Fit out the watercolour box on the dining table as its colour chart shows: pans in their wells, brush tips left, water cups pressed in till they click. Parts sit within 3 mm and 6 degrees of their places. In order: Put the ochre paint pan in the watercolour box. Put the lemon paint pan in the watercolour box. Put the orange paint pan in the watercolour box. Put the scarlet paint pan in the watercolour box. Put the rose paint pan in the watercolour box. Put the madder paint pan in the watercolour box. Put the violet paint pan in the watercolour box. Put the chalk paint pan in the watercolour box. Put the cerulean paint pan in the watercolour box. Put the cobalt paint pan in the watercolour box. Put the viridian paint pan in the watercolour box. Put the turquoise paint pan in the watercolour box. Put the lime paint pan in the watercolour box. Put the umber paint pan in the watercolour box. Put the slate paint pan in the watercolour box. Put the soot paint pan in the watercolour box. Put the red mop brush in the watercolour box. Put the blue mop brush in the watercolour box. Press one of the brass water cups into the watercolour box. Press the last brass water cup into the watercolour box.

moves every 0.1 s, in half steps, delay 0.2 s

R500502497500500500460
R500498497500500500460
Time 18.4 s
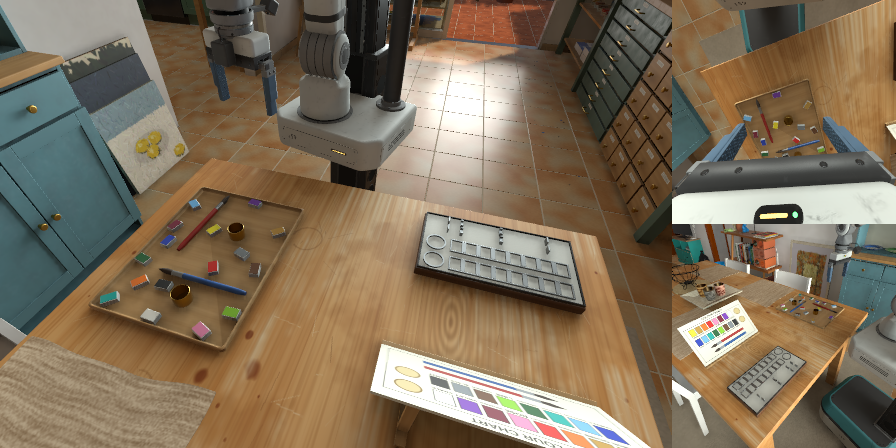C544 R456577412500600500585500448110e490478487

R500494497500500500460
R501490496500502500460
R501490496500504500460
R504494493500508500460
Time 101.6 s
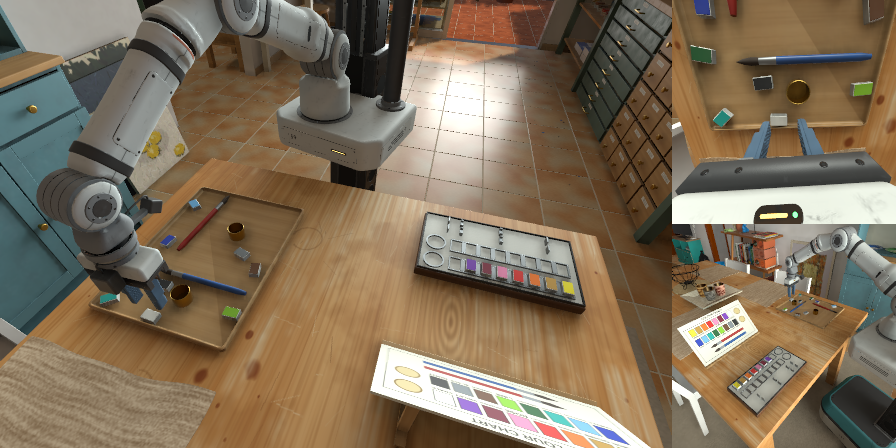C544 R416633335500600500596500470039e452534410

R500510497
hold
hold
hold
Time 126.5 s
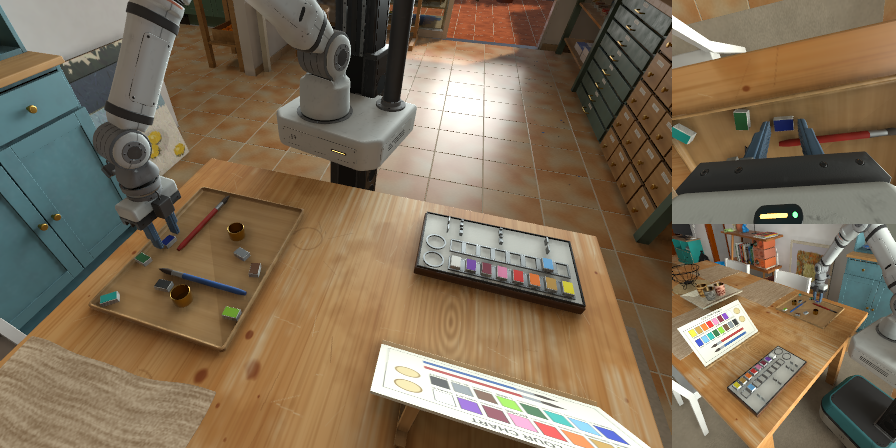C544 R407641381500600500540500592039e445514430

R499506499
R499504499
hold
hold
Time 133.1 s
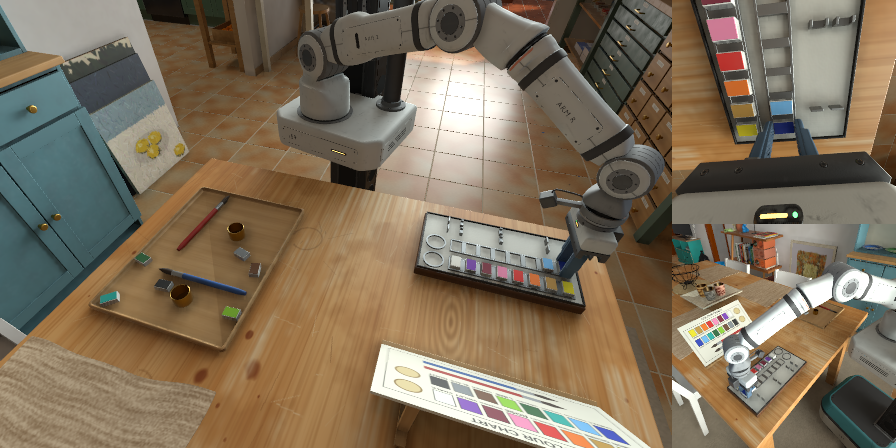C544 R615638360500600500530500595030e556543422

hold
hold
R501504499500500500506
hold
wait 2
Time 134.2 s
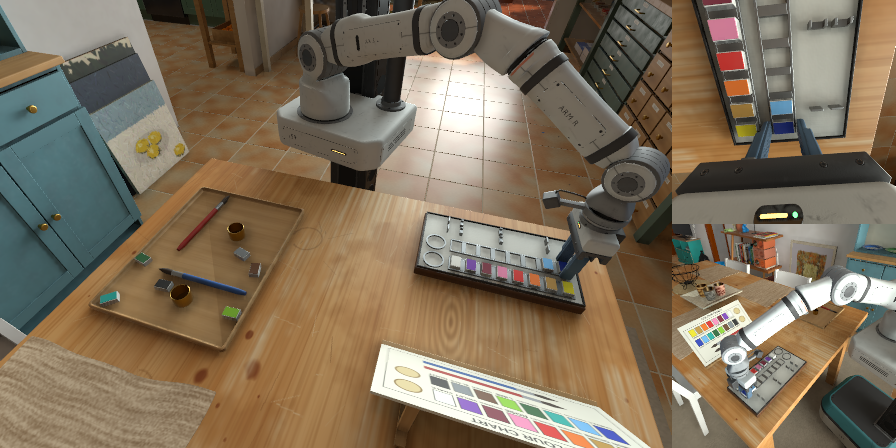C544 R615638360499600500530500595036e556544422

R490472499
R476470500500502500500
R449480500
R424494502500502500500
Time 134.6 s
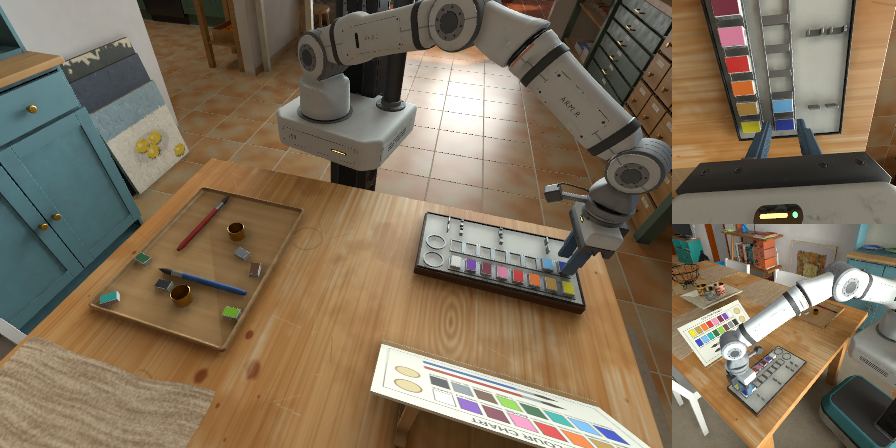C544 R612632360500600500531500595036e554539423

R404500503500502500500
R394502502501504501500
R391502502
R390504504500502500500
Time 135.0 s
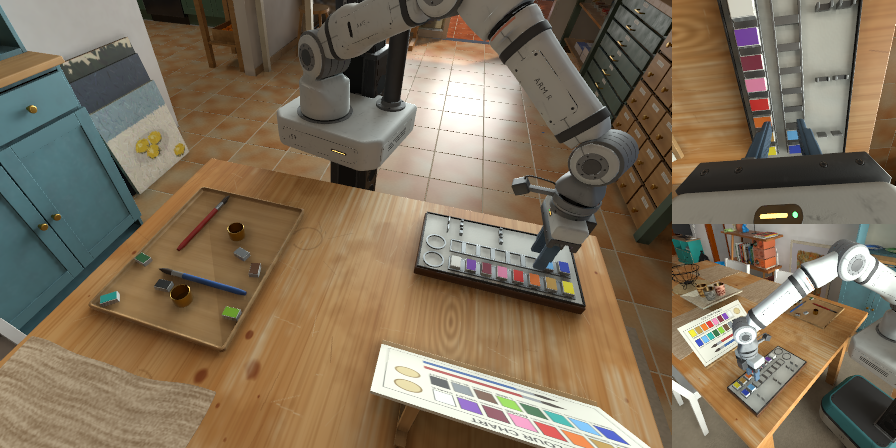C544 R593631360500600500533500595036e544526423

R390504504500504500500
R390504504
R391504502501502501500
R390502501501502501500
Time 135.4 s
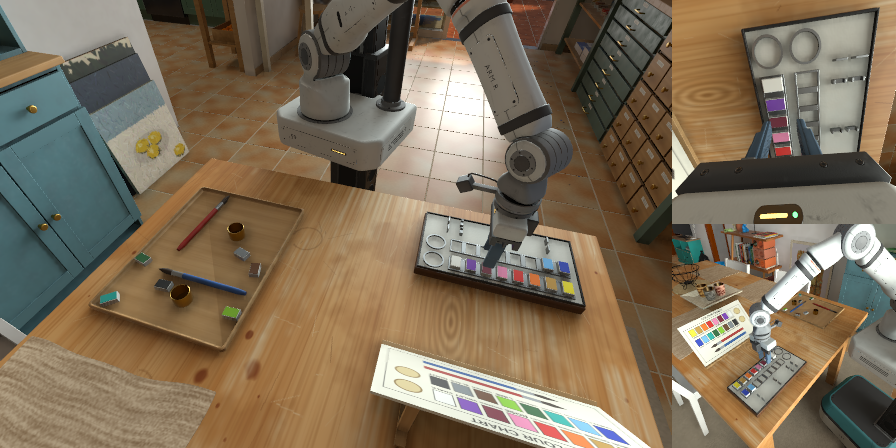C544 R569631361500600500535500594036e532515424

R388502502500504500500
R390504504
R390504504501502501500
R391502502500502503500
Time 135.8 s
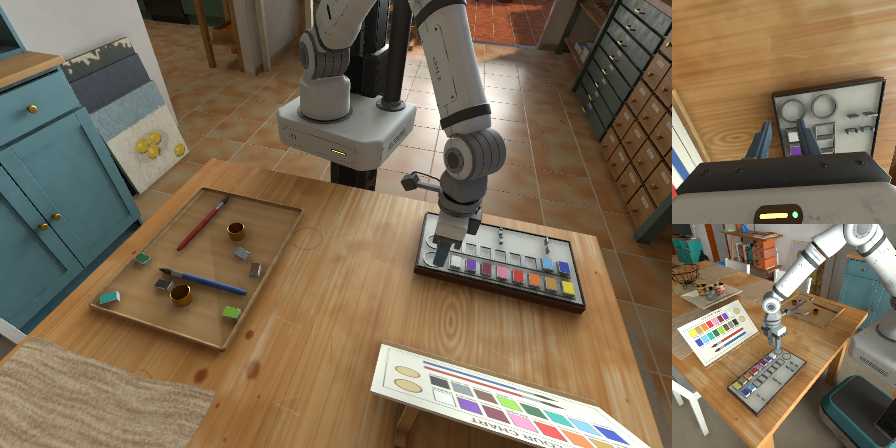C544 R545631362501600500537500593036e519509424

R391504502499504501500
R390504504
R388504502501504501500
R390502501
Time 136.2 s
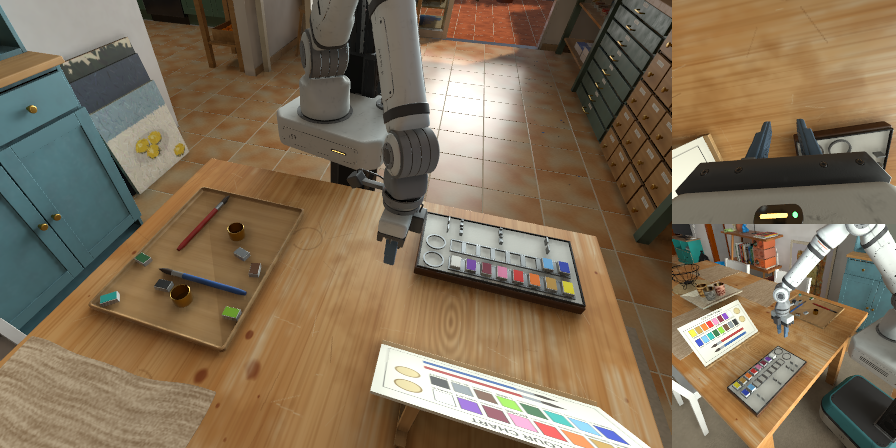C544 R521631363500600500539500592036e507505424

R390504504501502501500
R390504504500502500500
R390502504499504501500
R390502501
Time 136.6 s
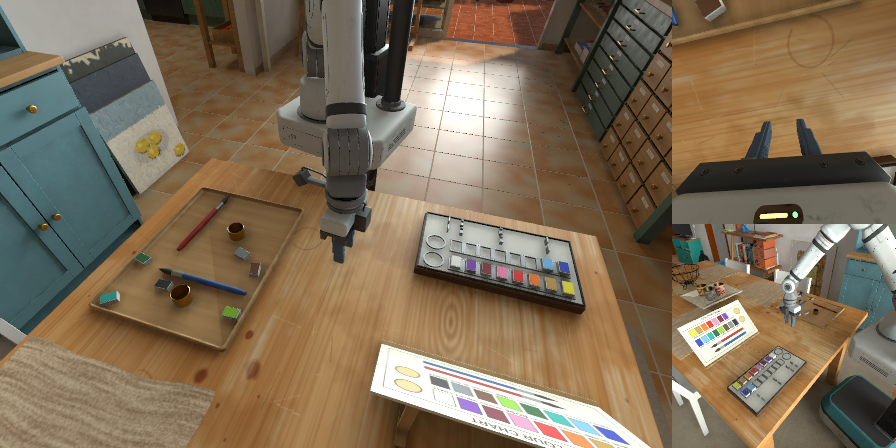C544 R497631364501600500540499591036e495503424

R391504502501504501500
R390504504
R388504502500502500500
R390502504499502501500
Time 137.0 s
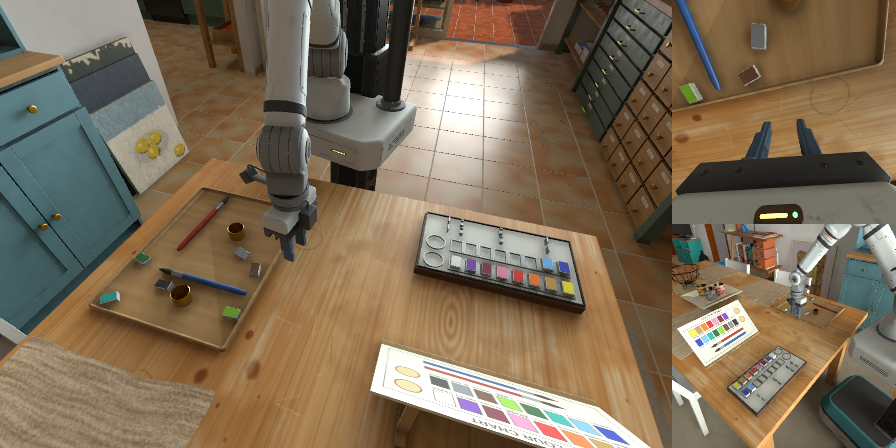C544 R473631365500600501543499590036e482503425

R390504504500504503500
R391504502501504501500
R391504502
R390502504500502500500
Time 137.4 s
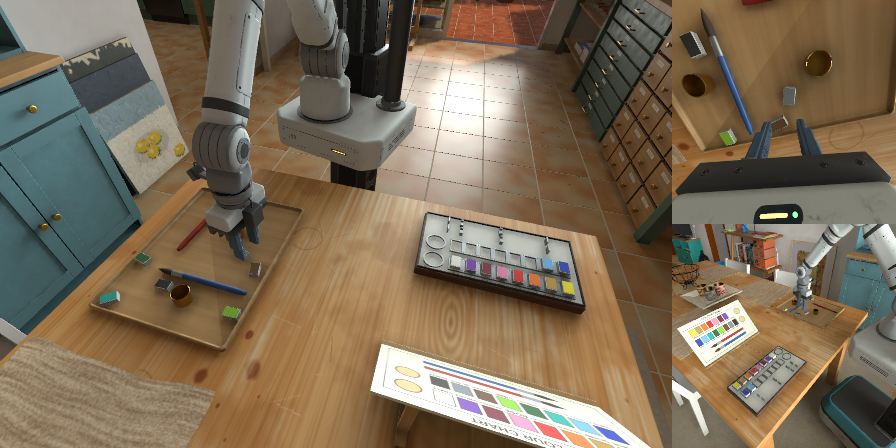C544 R449631366500600500545500589036e470505426

R390502504499504501500
R390504504
R391504502500504503500
R391504502
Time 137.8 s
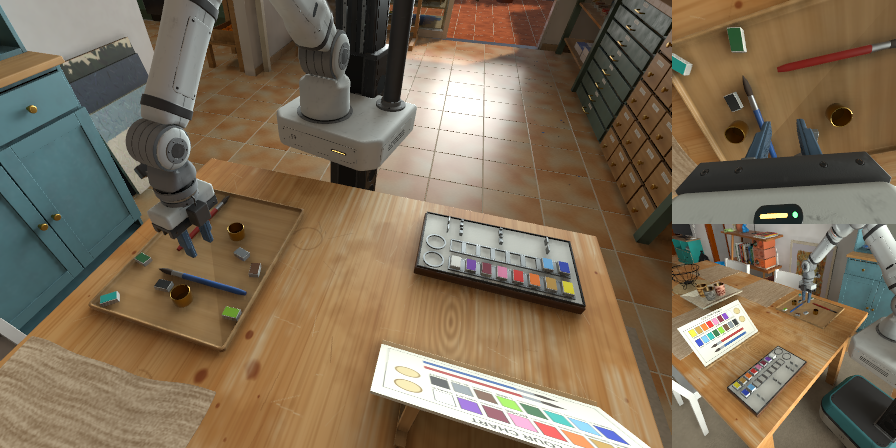C544 R425631367500600500547500588036e457509426

R397508502500502500500
R408516501500502500500
R435528501
R462534501501502501500
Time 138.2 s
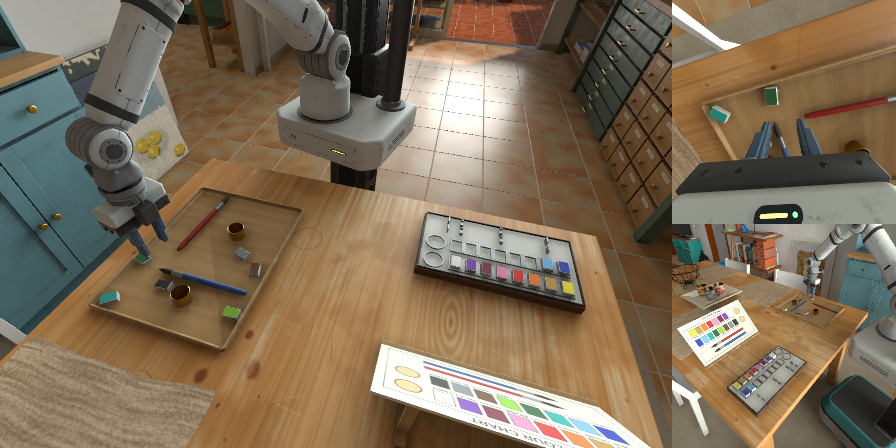C544 R403632368500600500549500587036e446516427

R483530498
R496520496499502501500
hold
hold
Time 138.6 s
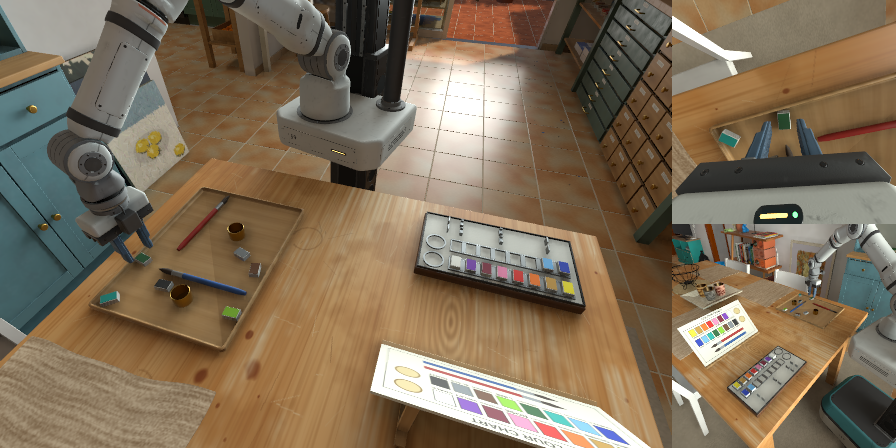C544 R398638368500600500550500587036e442521425

hold
hold
R500512500500500500491
R500520500
R500522497
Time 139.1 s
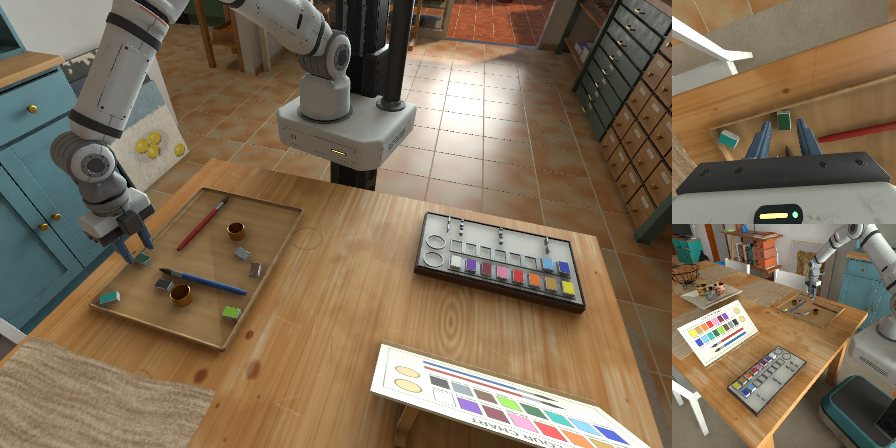C544 R398638368500600500550501587036e442521425

R500518497
R500514497
R500510500
hold
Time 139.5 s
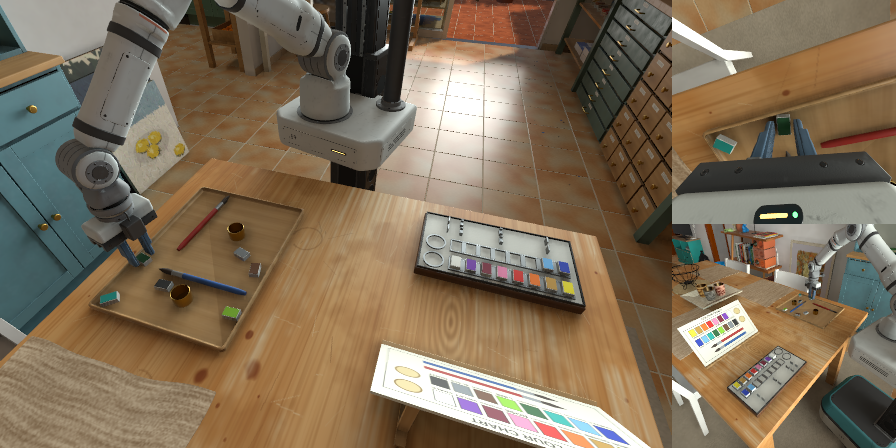C544 R398642368500600500550501587027e441523424

R501504499
R500504497
hold
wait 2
R501504499501500499491
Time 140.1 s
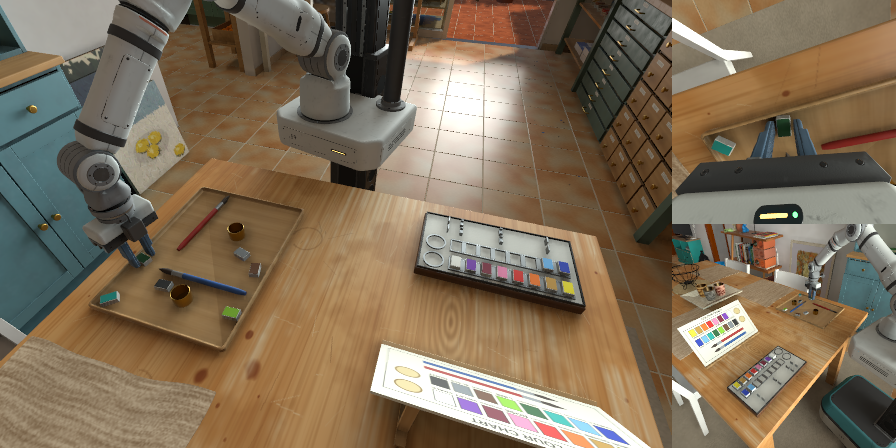C544 R398642368500600500550501587027e441523424

hold
hold
hold
hold
hold
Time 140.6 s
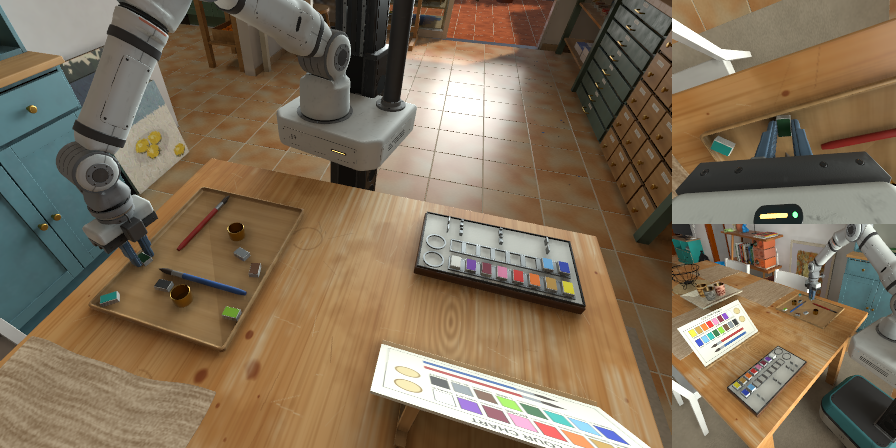C544 R398642368500600500550500587020e441523424

R499496499
R499488499
R504474498501502501500
R515458498501506501500
R538452496500512500500
R565460496500516500500
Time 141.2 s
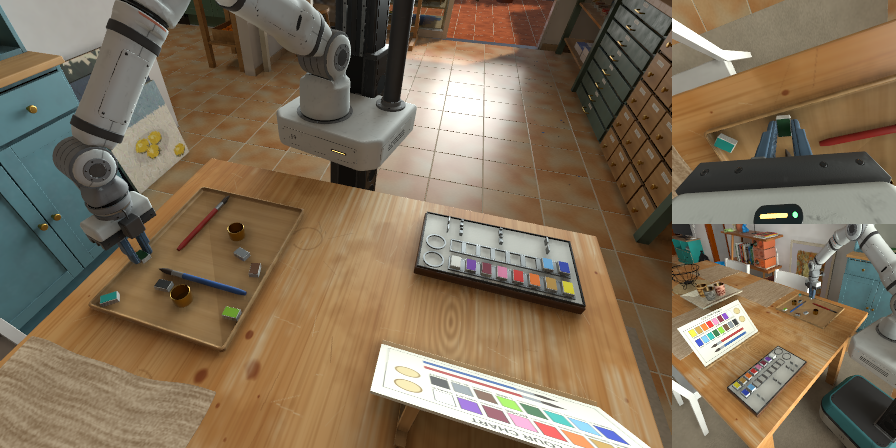C544 R399638368500600501551500586020e443520425

R589476496500520500500
R605492497501520499500
R610502496500520497500
R612504498500520497500
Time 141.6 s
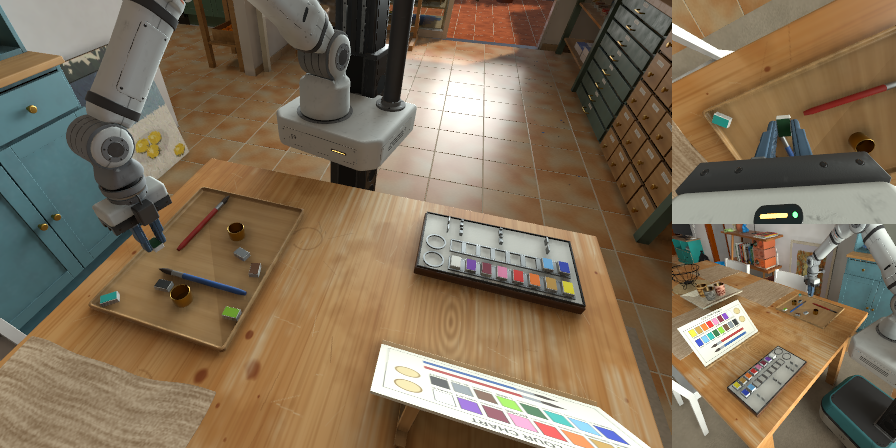C544 R414630368500600500561500579020e453510427

R612502498501522496500
R613504496501522496500
R612504495501520496500
R612504498500520497500
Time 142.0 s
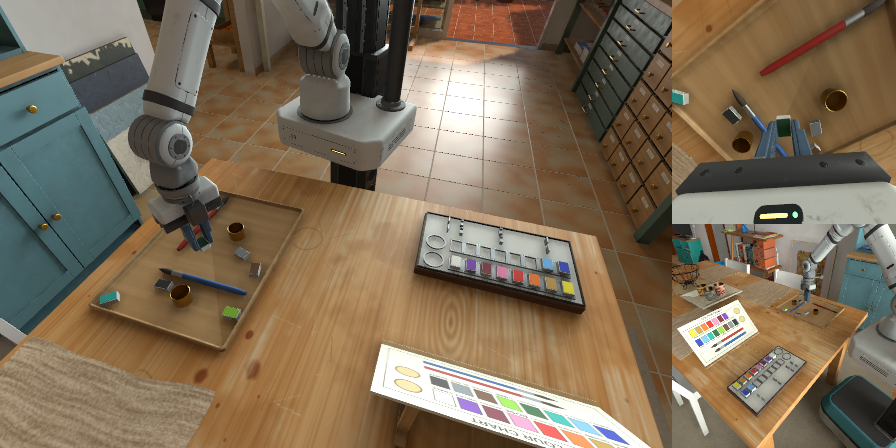C544 R438630368502600500573499568020e465505427

R612502498500520497500
R613504496501520496500
R612504495501520496500
R612504495501520496500
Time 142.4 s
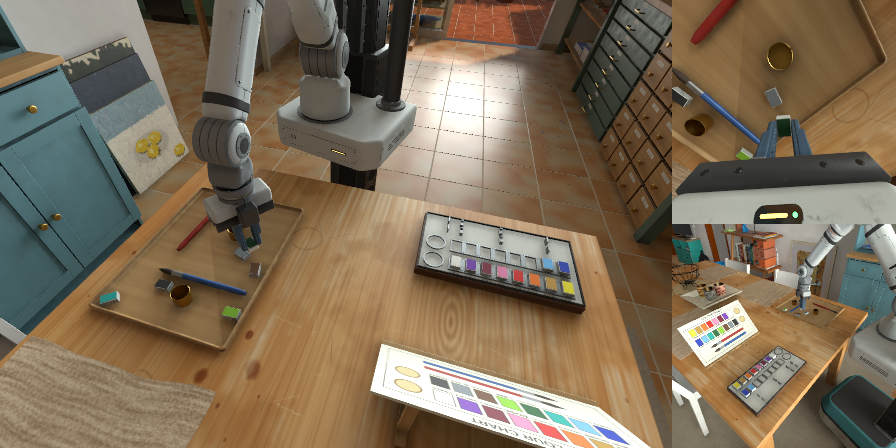C544 R463630368503600500583498556020e477502427

R612502498500522494500
R613502496498522496500
R613502496498520496500
R613504496500520494500
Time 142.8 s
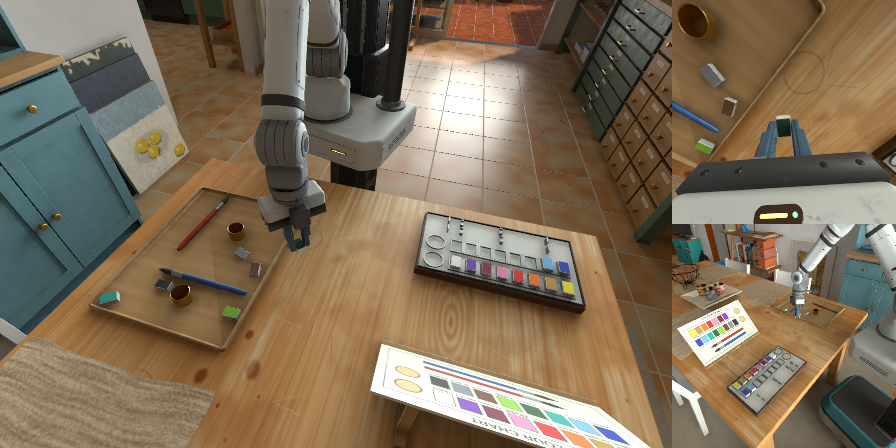C544 R487630368506600499591495542020e489500427

R610504496500520494500
R612504495501520496500
R612502495500520497500
R612502495498520496500
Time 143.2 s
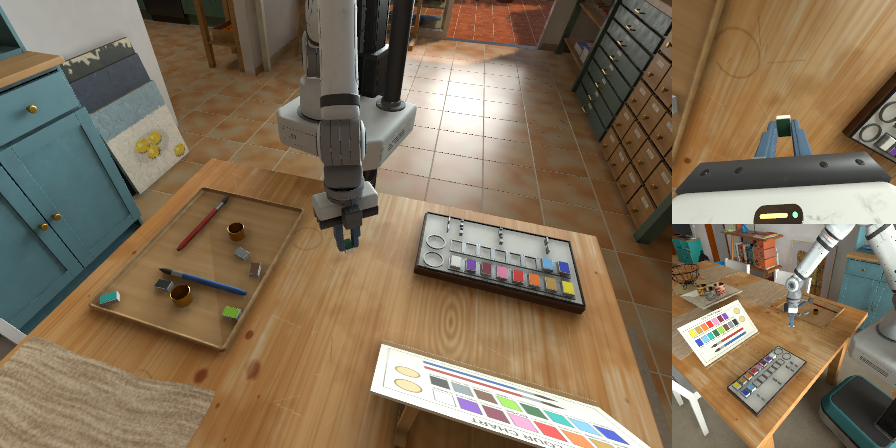C544 R511630367508600497596493528020e501501427

R610502496498520496500
R612504498498522496500
R613504496498522496500
R612504495500520497500
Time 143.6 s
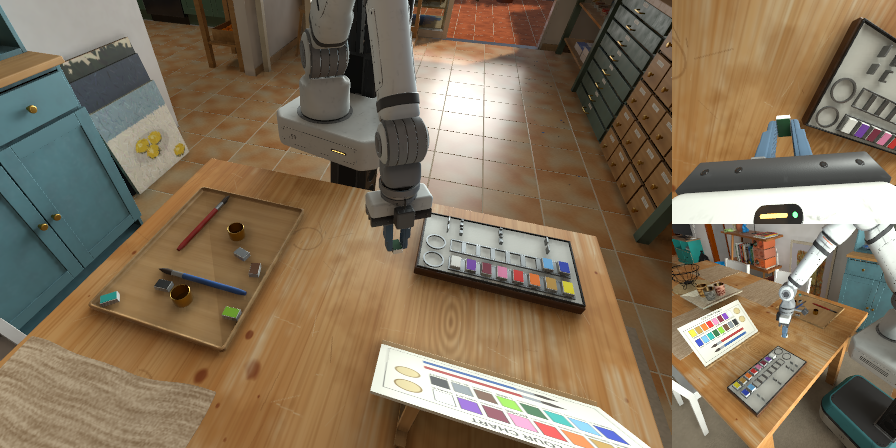C544 R535630367509599495599492513020e513503428

R612502495500520497500
R610504496498520496500
R610502496498520496500
R612502495500522497500
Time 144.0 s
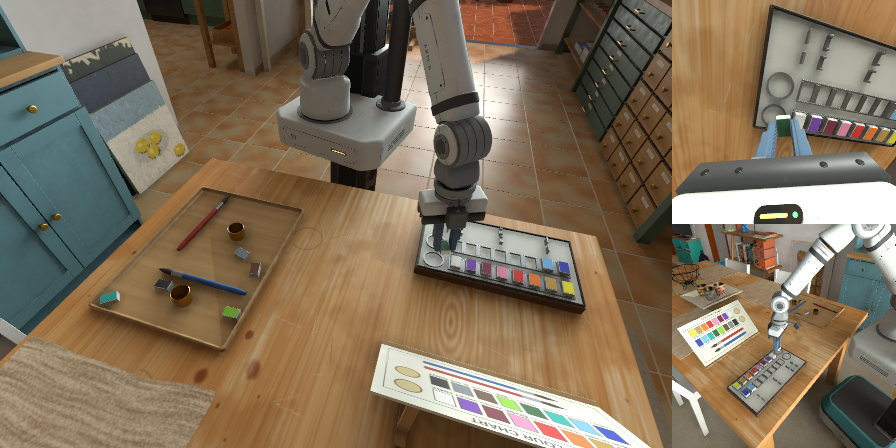C544 R560630366510599493599490497020e526507429

R607504496499522499500
R599506497499520499500
R579510498500518497500
R552518495500518497500
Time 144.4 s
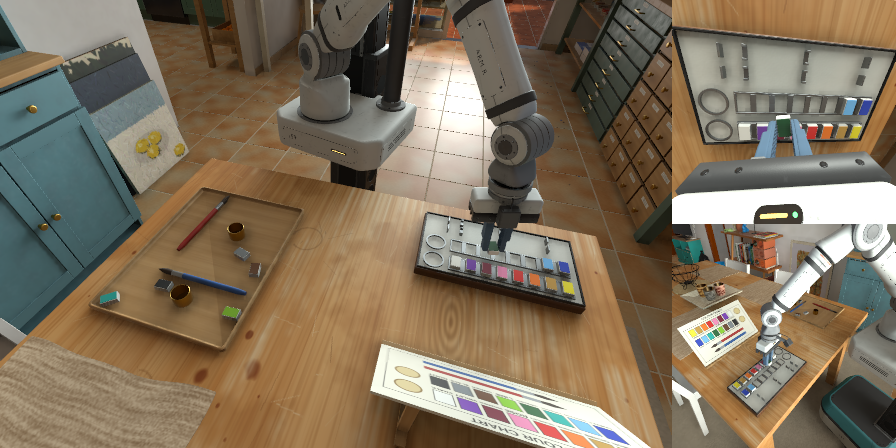C544 R583630366509599490598489482020e538513429

R525522496500514500500
R510518498
R501512499
hold
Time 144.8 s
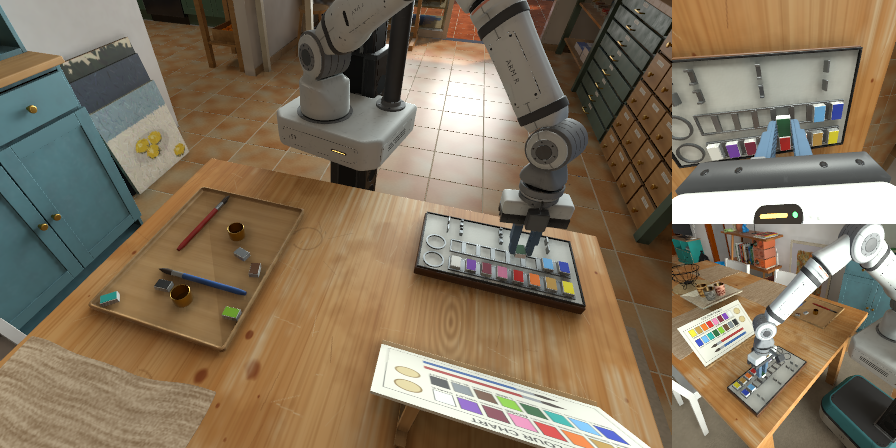C544 R593633366508599489595489471020e543518429

R500504497
hold
hold
R499512499
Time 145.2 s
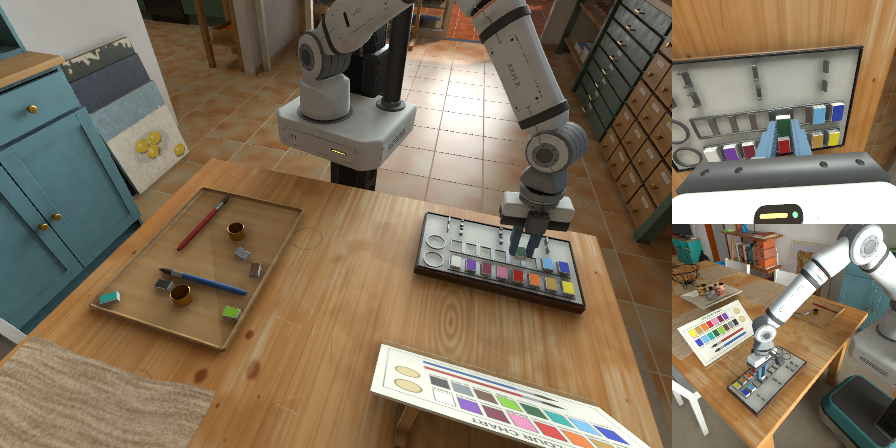C544 R593633366509599489595489471020e543518428

R500522497
R501522499
R501514499
R497508503
